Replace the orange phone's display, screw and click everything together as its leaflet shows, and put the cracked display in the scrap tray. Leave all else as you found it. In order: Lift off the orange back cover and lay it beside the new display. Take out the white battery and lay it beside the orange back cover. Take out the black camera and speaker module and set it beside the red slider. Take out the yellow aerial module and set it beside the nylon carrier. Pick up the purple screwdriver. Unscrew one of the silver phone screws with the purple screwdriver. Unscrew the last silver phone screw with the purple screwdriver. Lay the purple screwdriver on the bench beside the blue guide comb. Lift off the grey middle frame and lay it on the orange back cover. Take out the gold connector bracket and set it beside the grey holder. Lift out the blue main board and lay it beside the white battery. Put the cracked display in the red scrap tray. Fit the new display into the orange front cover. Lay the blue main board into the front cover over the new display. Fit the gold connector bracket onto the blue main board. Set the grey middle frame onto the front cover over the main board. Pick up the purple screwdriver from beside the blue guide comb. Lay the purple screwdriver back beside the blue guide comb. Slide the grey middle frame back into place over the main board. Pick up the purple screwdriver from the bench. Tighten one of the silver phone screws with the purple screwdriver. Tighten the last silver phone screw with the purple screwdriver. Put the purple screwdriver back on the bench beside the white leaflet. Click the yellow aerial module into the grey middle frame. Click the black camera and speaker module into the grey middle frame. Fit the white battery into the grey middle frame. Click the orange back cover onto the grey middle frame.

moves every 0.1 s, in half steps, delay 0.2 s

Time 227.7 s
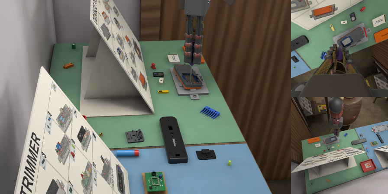C533 R535626501500600500507500600014e594476473

R501500501500422500500
R501500499501468501500
R500500497
R500498497
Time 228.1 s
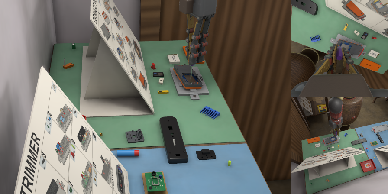C533 R535627502500600500443500582014e594476473

R499498499
R499498499499500501500
R499498499
hold
